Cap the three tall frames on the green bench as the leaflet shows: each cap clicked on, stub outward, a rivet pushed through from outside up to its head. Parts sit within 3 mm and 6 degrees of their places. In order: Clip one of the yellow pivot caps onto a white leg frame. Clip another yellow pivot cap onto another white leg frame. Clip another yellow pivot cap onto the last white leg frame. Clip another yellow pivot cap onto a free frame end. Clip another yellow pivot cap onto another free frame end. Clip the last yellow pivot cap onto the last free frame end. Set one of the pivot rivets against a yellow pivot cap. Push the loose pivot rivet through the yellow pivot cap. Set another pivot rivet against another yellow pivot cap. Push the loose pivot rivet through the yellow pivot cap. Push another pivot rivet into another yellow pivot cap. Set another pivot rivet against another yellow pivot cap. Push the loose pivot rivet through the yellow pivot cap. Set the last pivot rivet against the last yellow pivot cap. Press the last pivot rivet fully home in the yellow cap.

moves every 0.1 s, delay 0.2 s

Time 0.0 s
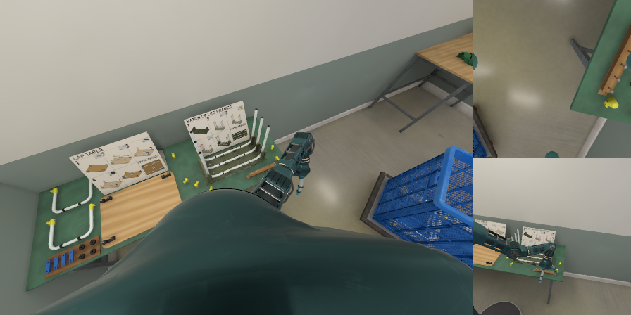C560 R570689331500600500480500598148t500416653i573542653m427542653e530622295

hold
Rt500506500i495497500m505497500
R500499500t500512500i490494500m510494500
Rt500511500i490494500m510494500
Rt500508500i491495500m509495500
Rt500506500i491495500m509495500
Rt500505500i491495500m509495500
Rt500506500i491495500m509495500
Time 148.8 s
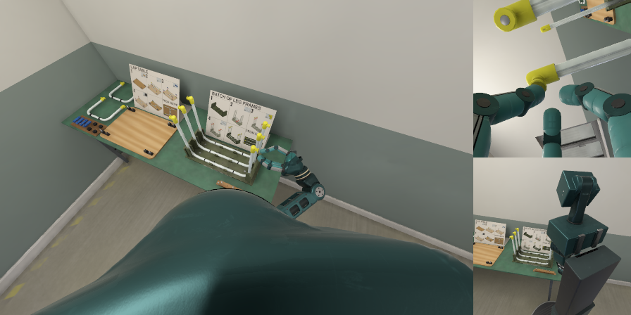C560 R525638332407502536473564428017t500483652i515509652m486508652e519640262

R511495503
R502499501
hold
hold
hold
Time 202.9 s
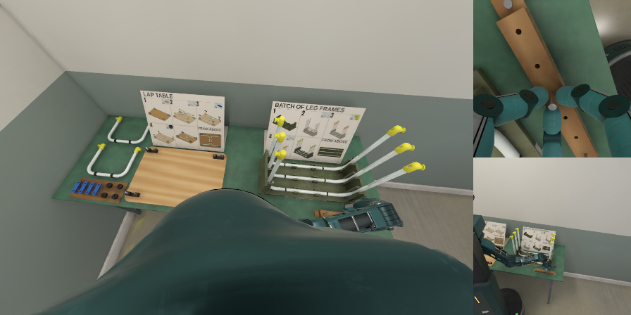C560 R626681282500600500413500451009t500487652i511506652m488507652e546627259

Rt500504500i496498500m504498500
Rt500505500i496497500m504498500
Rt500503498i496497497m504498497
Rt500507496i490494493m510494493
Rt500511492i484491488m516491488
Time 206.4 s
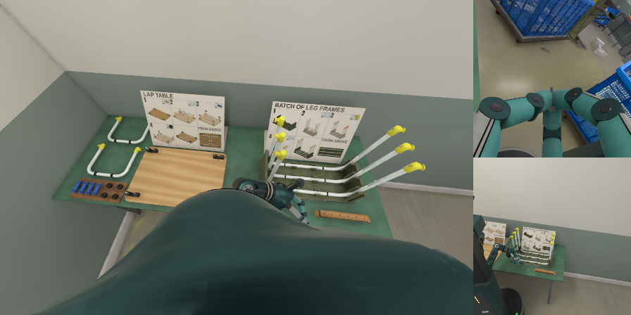C560 R551639272576528442443488419000t500493652i506503652m493504652e496642229

R451482533499483491500
R451483539499484494500
R453483544498487497500
R457481549497488499500
R463478554496490500500
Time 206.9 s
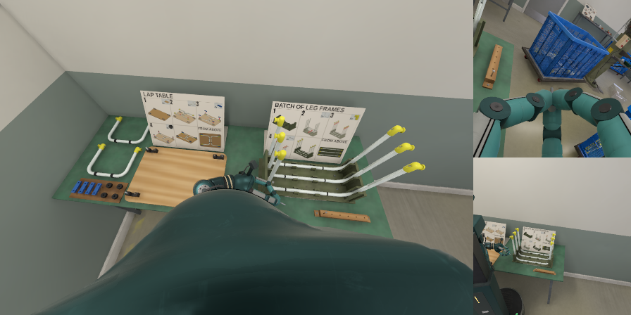C560 R526629290593515466467493406000t500493652i506503652m493504652e500644241

R471475557495491500500
R480471558495492499500
R489469556495493497500
R497470552496494495500
R503475544497495495500
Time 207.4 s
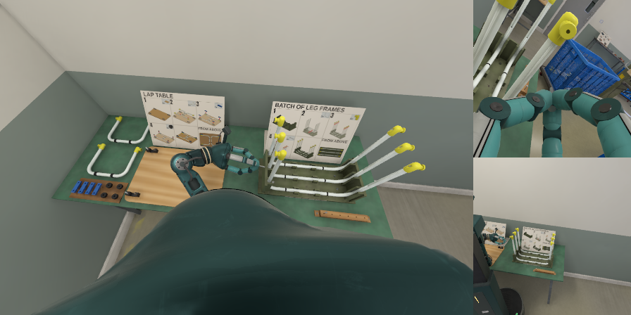C560 R513615319597510480481486403000t500493652i506503652m493504652e484641266

R506481534497497495500
R506486524498498495500
R504492514
R502496506
R501499502499499500500
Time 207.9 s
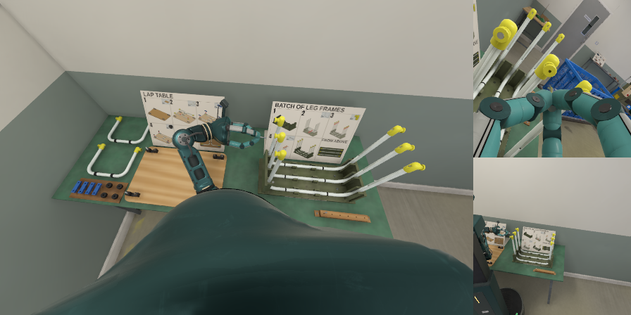C560 R515606335599502483484483403000t500493652i506503652m493504652e481637277

hold
hold
hold
R507500498500499497500
R514501497500498495500
R514501497500498496500
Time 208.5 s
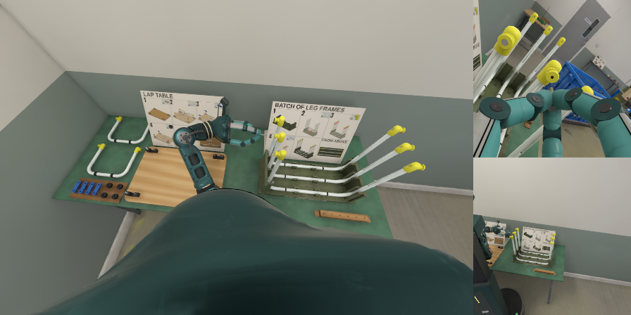C560 R515605336599501485485482403000t500493652i506503652m493504651e481637277

R509500498
R505499499
R502500500i486493491m514490490
Ri486493491m514490490
Ri486493491m514490490
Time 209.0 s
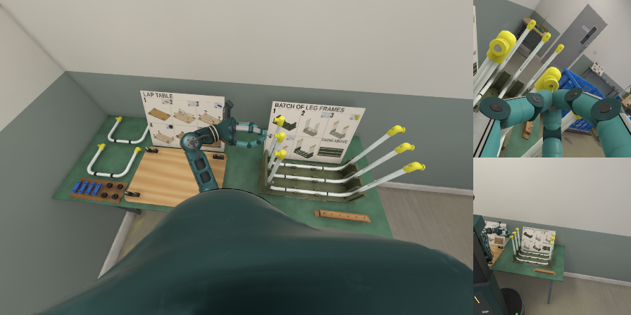C560 R521605335599497487486483402000t500493652i506503652m493504651e484639274

Ri486493491m514490490
Ri486493491m514490490
R500500500i486493491m514490490
R501500500i486493491m514490490
R502500500i486493491m514490490
R503500499i486493491m514490490
Ri486493491m514490490
R502500499i486493491m514490490
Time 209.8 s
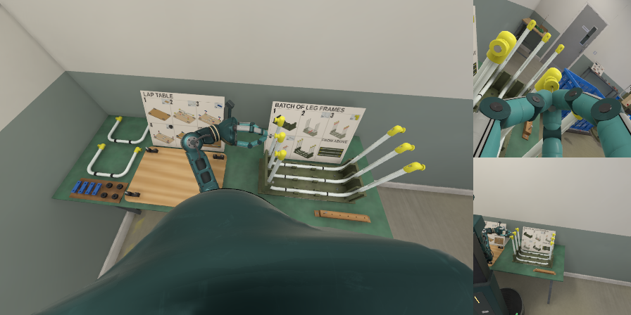C560 R521605335599497487486483402000t500493652i506503652m493504651e485639274

R502500500i486493491m514490490
R502501499i486493491m514490490
R502501499i486493491m514490490
R503500499i486493491m514490490
R504499500i486493491m514490490
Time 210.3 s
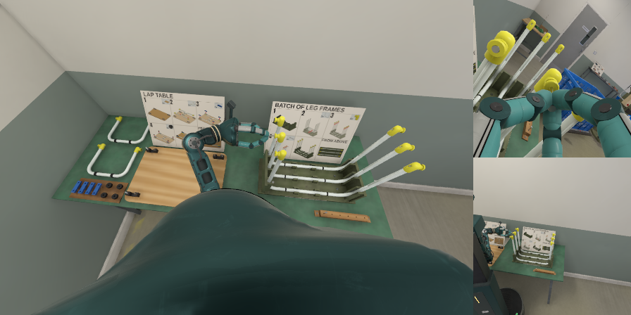C560 R522606334599497487486483402000t500493652i506503652m493504651e485639273

R503500500t499511493i486493491m514490490
Rt499511493i486493491m514490490
Rt499511494i486493491m514490490
Rt499511494i486493491m514490490
R501500500t499511494i486493491m514490490
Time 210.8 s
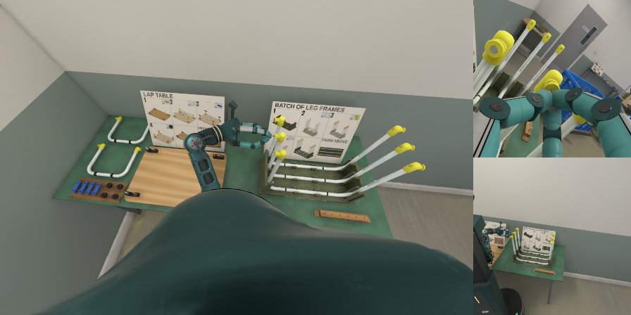C560 R523606334599497487486483402000t500493651i506503652m493504651e486639273

R502500500t499511494i486493491m514490490
R504500500t499511494i486493491m514490490
R506500499t499511494i486493491m514490490
R506500499t499511494i486493491m514490490
R505500499t499511494i486493491m514490490
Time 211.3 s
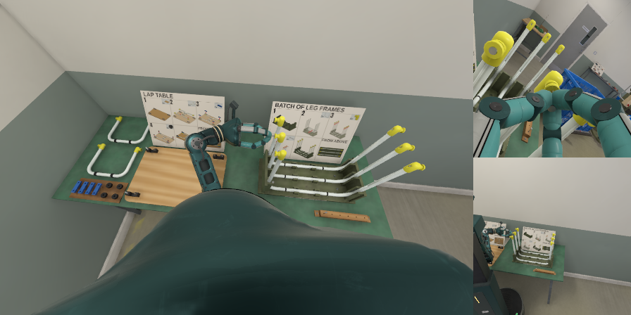C560 R525605334599497487486483402000t500493651i506503652m493504651e486640273

R505500500t499511494i486493491m514490490
R504500500t499511494i486493491m514490490
Rt499511494i486493491m514490490
Rt499511494i486493491m514490490
Rt499511494i486493491m514490491
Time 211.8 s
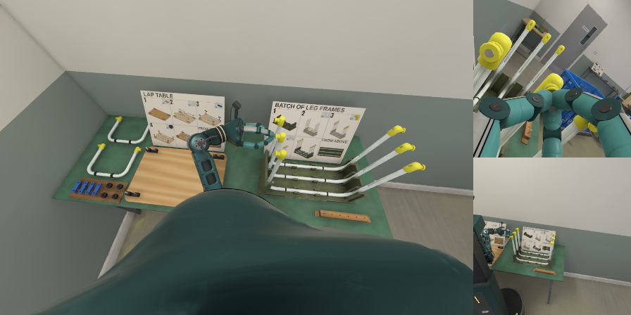C560 R527605334599497487486483402000t500493651i506504652m493504651e487640272

Rt499509495i489495493m510492493
Rt500503499i496498498m504497498
Rt500499500i501500500m499500500
Rt500499500
Rt500498500i501501500m499501500
Rt500498500i502501500m498501500
Rt500494500i506503500m495503500
Rt500494500i506503500m495503500
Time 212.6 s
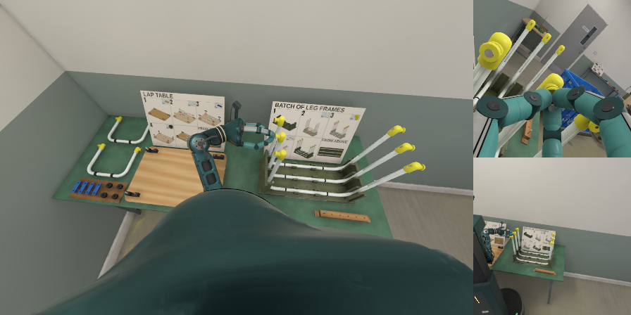C560 R527605334599497487486483402004t500490652i509505652m491505652e487640272

hold
hold
R499500500t500499500
R494500500
R490500501
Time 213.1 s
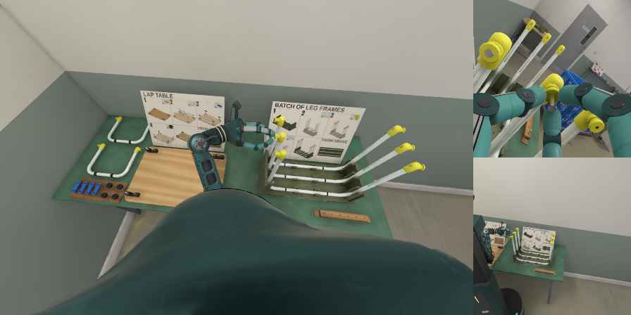C560 R527605334599497487486483402016t500484652i514508652m486508652e487640272

R488500502
R490499500
R494498493
R498497486
R501498488
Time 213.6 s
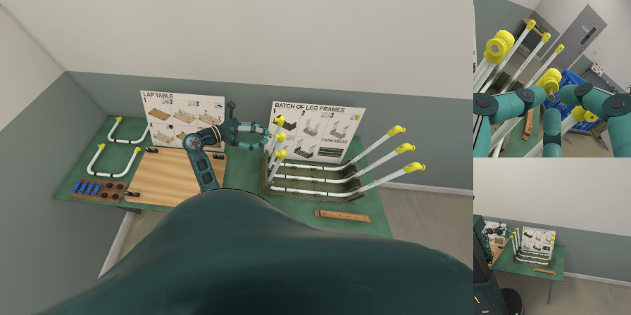C560 R522605333599497487486483402016t500484652i514508652m486508652e485639273

R504499494
R508500498
R511500499t500501500
R511500498500501500500
R509500498
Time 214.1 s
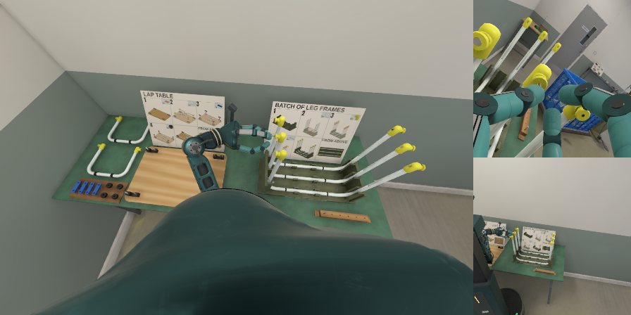C560 R524605330599497487486483402017t500482652i514508652m486508652e487640270

R506500499
Rt500502500
R503500499
R502499499
R496500499
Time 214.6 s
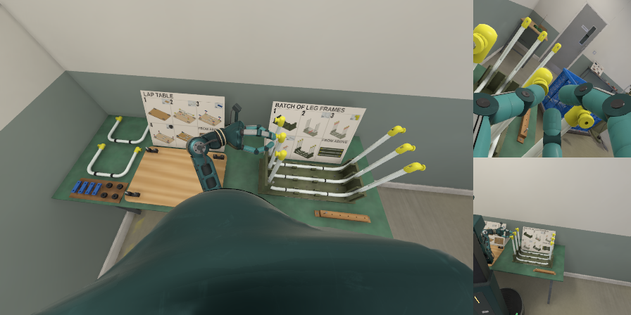C560 R527605330599497487486483402016t500483653i514508652m486508652e488641270

R489500501
R483502510
R482503517
R488503514
Rt500500499
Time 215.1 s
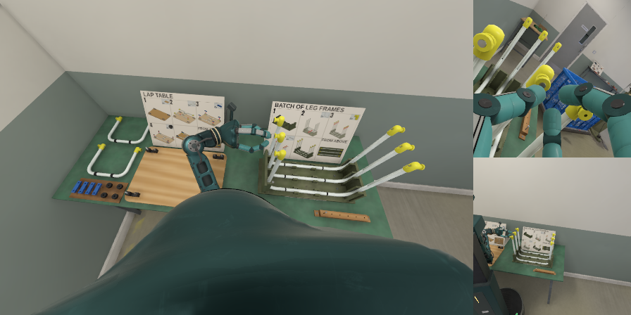C560 R521605334599497486486483403016t500483653i514508652m486508652e484639273

hold
Rt500499500
hold
hold
R494500501
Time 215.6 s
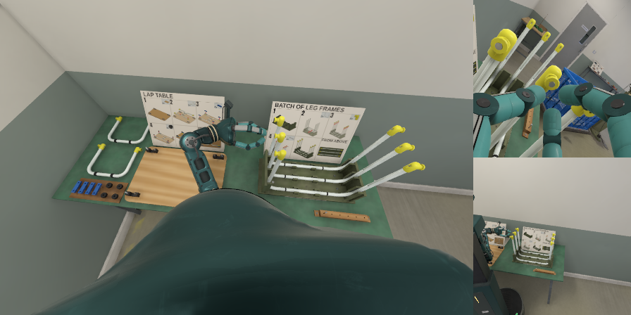C560 R520606335599497486486483402016t500483652i514508652m486508652e484639275

R488501499
R482508489501500500500
R480517475502500500500
R486525458504502501500
R497529447505503501500
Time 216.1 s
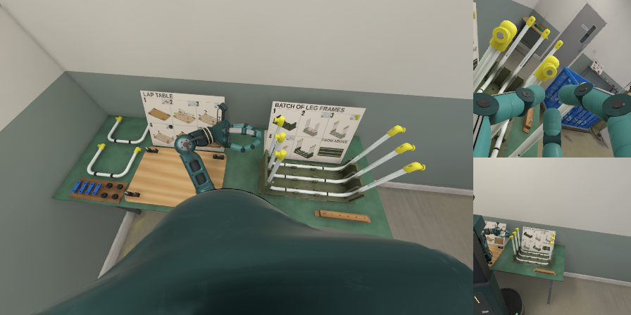C560 R513609330599497486486484402017t500483652i514508652m486508652e483640270

R510529442505504502500
R520526442505506502500
R528524445504509503500
R533522448502512504500
R537521451500515506500
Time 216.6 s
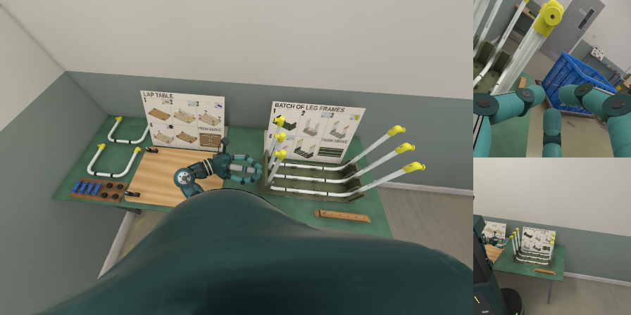C560 R517622304598501480480491402017t500483652i514508652m486508652e493644252

R539521454498517508500
R539522458495518511500
R537524462494519513500
R535526468494519517500
R534529474494517520500
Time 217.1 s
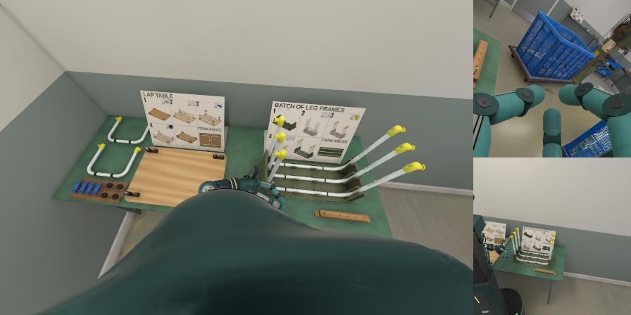C560 R538635278586514450453481414017t500483652i514508652m486508652e502643232

R535531481496514523500
R537532486499511524500
R541531491503507525500
R545530496506503525500
R550526501508498524500
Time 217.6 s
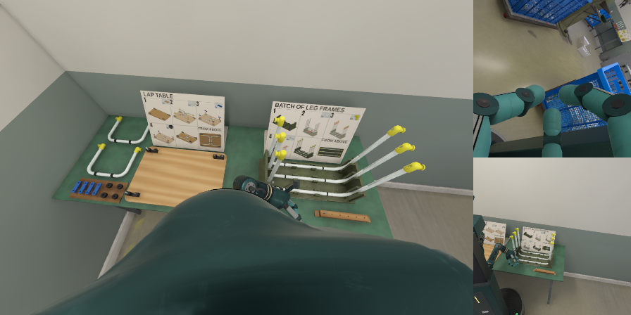C560 R555650267562536431445457428017t500483653i514508652m486508652e494643233

R552521506511494522500
R550516511516492520500
R546513514520493518500
R539510516523496516500
R533508516525500516500
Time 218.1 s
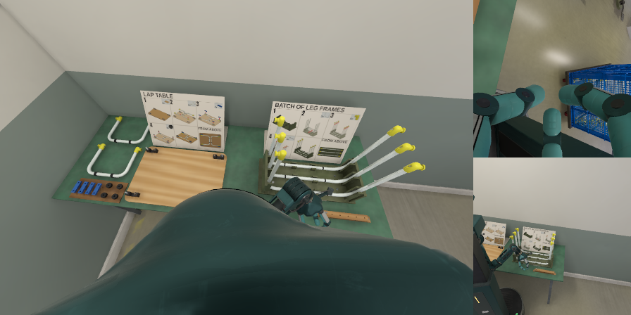C560 R581664271542574447470456415017t500483653i514508652m486508652e504644252

R528507517525500517500
R525508517523499518500
R522509516521497518500
R519509514518495516500
R514508511514494512500
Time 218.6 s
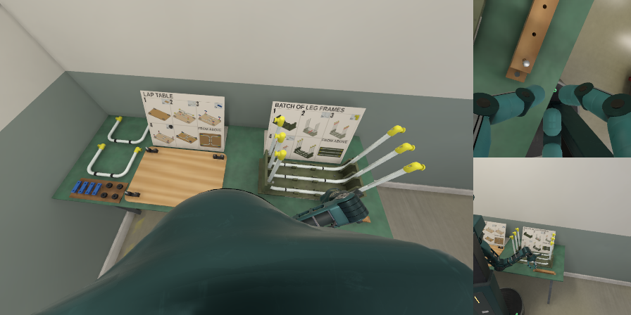C560 R595669281514598483481486403017t500483653i514508652m486508652e526638256

R509506509510495508500
R505504505506496505500
R502502503
R501501501501499501500
hold
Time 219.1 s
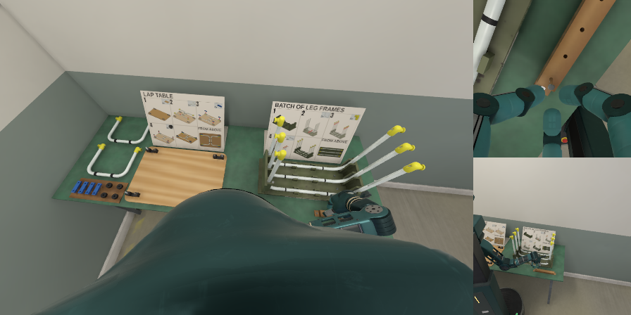C560 R599672285500600499490499401017t500483653i514508652m486508652e535634255

hold
hold
R499508500
R499515500
R499518500
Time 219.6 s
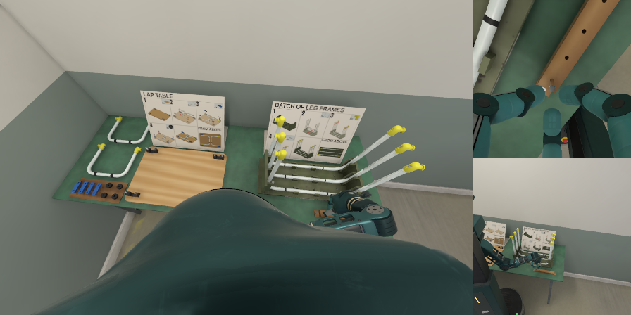C560 R599673285500600500490500400017t500483653i514508652m486508652e535634255

R500516500501500499500
R500513500
R500509500
hold
R500501500
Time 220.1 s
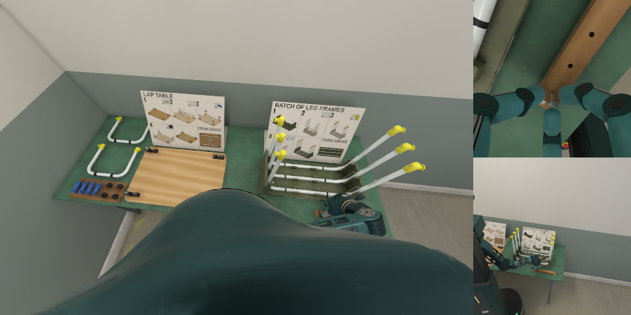C560 R599681285501600501490501400017t500483653i514508652m486508652e533636255

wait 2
Rt500505500i496498500m503498500
hold
Rt500505500i496498500m503498500
Rt500505500i496498500m504498500
Rt500505500i496498500
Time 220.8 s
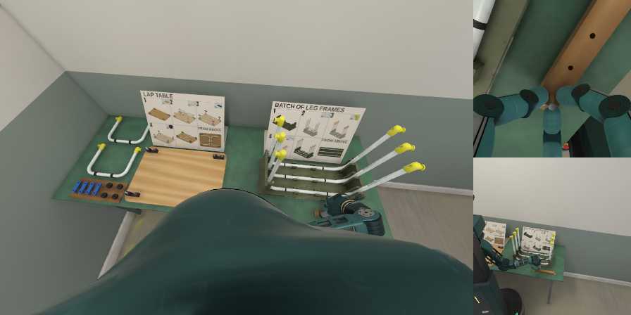C560 R599681285501600501490501400009t500488653i511506652m489507652e533636255

Rt500505500i496498500m504498500
Rt500505500i495497500m504498500
Rt500503498i497498498m503498498
Rt500507495i491495493m509495494
Rt500511493i485491489m515492490
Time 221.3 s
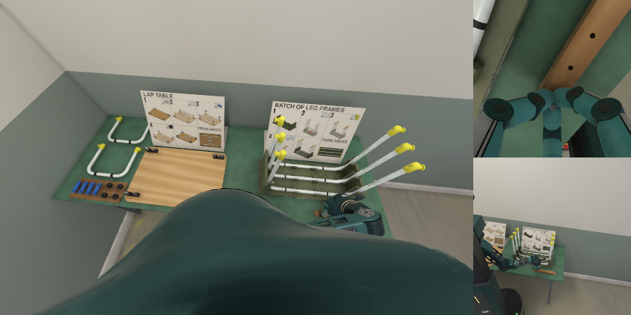C560 R599681285501600501490501400001t500493653i508504654m491505653e533636255

Rt500512493i484491489m515491490
Rt500511494
R500499500
R500496500
R500492500t500510494
R500489500
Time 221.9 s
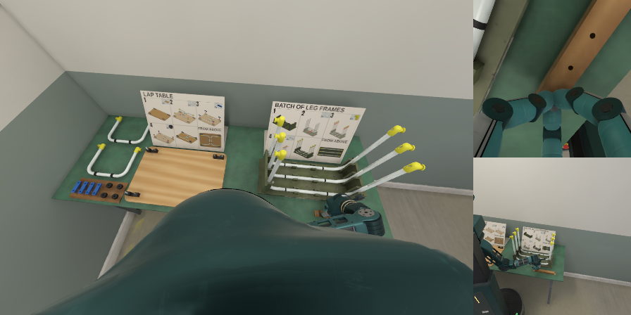C560 R599681285501600500490501400000t500495651i507504652m492504652e533636255

R500488500
R500487500
R500484500
R500481500
R498480496497501498500
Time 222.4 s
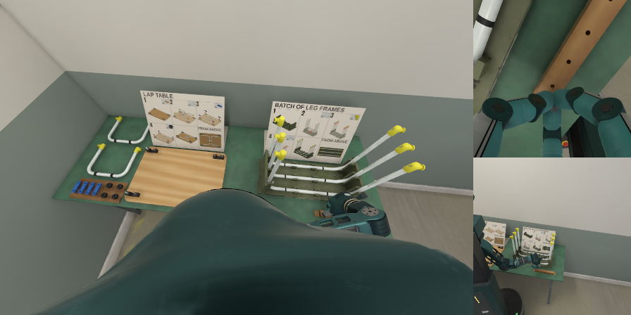C560 R599675285501600501490501400000t500495651i507504652m492504652e535635255

R493481488492503494500
R486485481486505489500
R479491476481507484500i484492490m516492490
R471494477479507482500
R466492483478505481500
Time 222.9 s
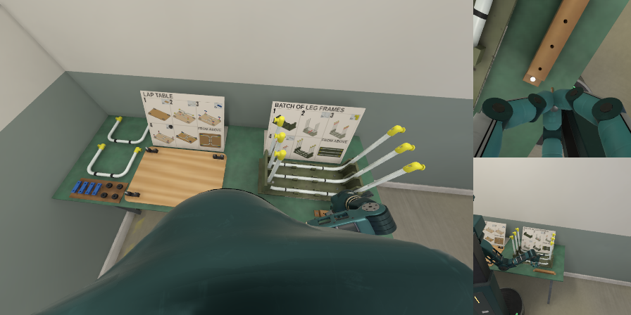C560 R596666281509599490486491401000t500495651i507504652m492504652e531637255

R462488490477503481500
R459484496478502481500
R456479498479501481500
R455475497480501480500i484492490m516492490
R454472497482500480500t500509495i484492490m516492490
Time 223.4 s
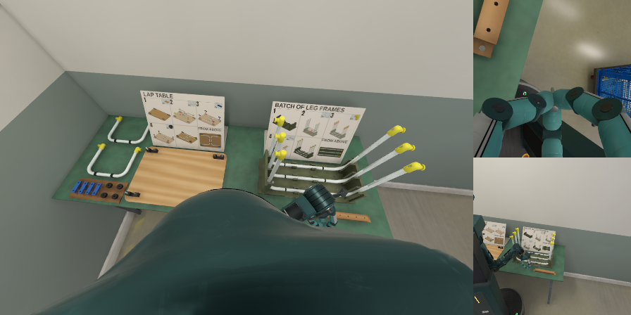C560 R577659272542576450469461414000t500495651i507504652m492504652e501644251

R453469497484499480500i484492490m516492490
R454468498488496479500i484492490m516492490
R457469501493493478500i484492490m516492490
R460470506497490478500i484493490m516492490
R463470511500487478500i484493490m516492490
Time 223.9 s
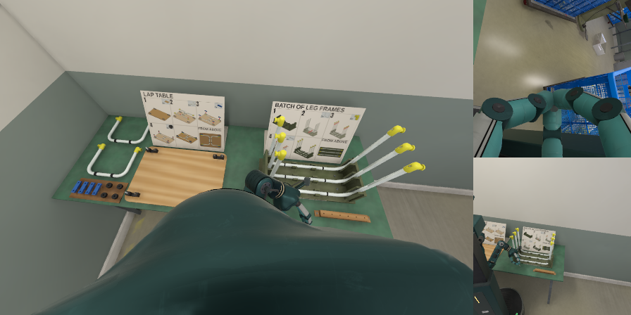C560 R554642270567540437455454423000t500494651i507504652m493504652e495643235

R465469518502485479500i484493490m516492490
R464469526504484482500i484493490m516492489
R462470534504484486500i484493490m516493489
R459471540501486490500i484493490m516493490
R460472545498489493500i483493490m516493490
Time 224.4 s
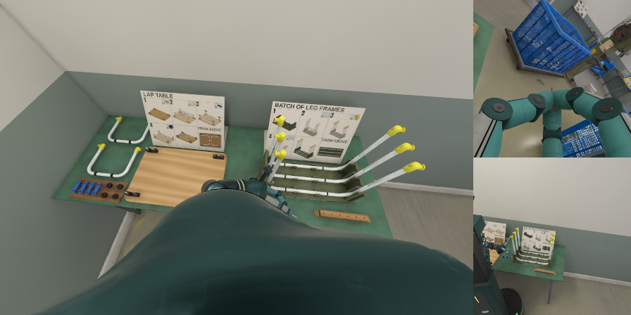C560 R537627278589516457463472412000t500494651i507504652m493504652e503643233

R463473549496491495500i483493490m516493490
R469474552494492497500i483493490m516493490
R478478550493493498500i483493490m516493490
R487483544494494499500i483493490m516493490
R494488535495496499500i483493490m516493490
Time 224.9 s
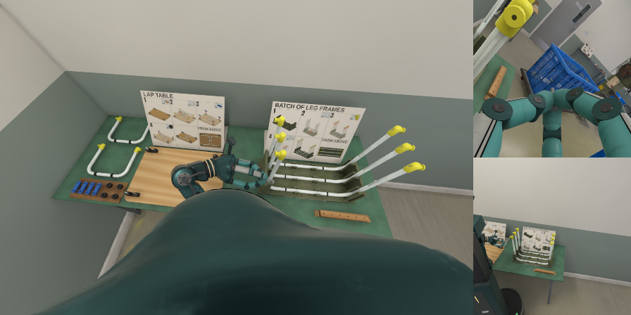C560 R518612301597504477479473406000t500494651i507504652m493504651e490644256

R498492525496497500500i483493489m516493490
R499496515497498500500i483493489m516493490
R500498506i483493489m516493490
R500499502500499500500i483493490m516493490
Ri483493490m517493490
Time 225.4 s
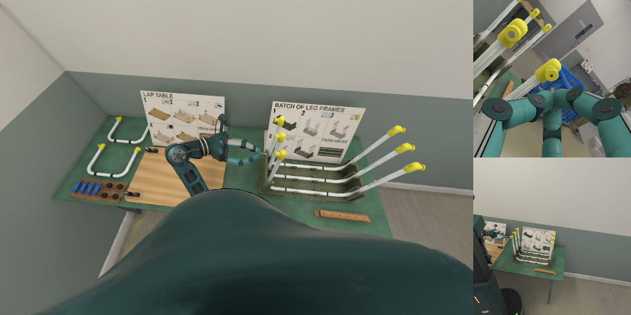C560 R514606318599500483484465408000t500494651i507504652m493504651e482640268

Ri483493490m517493490
Ri483493489m517493489
R502500499500499499500i483493489m517493489
R505500497500497498500i483493489m517493489
R508500496500496498500i483493489m517493489
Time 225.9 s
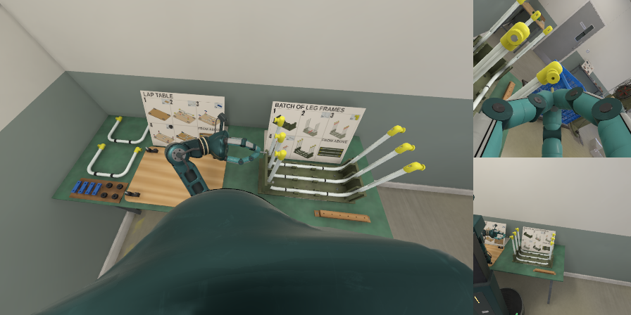C560 R514605318599500484485466407000t500494651i507504652m493504651e482640269

R509500496500496498500i483493489m517493489
R508500497500497499500i483493489m517493489
R507500498499498499500i483493489m517493489
R506500499i483493489m517493489
R504501500500500500500i483493489m517493489
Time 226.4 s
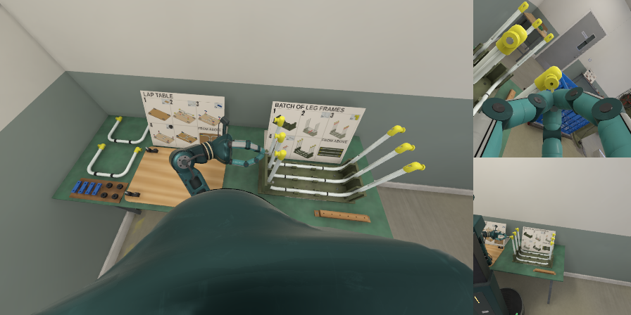C560 R517605317599498490490466407000t500494651i507504652m493504651e486642264

R502500500i483493489m517493489
Ri483493489m517494489
Ri483494489m517494489
R500500500i483494489m517494489
Ri483494489m517494489
Ri483494489m517494489
R501500501i483494490m517494490
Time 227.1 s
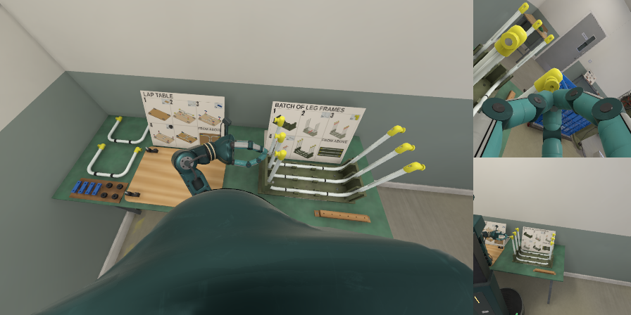C560 R519605317599497490490466407000t500494651i507504651m493504651e487642263

R502500501i483494490m517494490
R502500500i483494490m517494490
R502500499i483494489m517494489
R502500499i483494489m517494489
R502501499i483494489m517494489
Ri483494490m517494490
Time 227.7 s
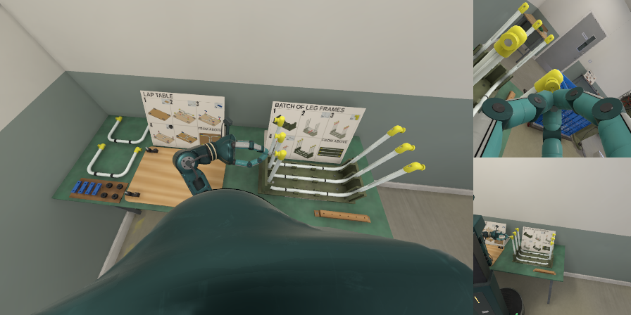C560 R520605317599497490490466407000t500494651i507504651m493504651e487642262

R502500499i483494490m517494490
R504500500i483494490m517494490
R504500500i482494489m517494489
Ri482494489m517494489
Ri482494489m517494489
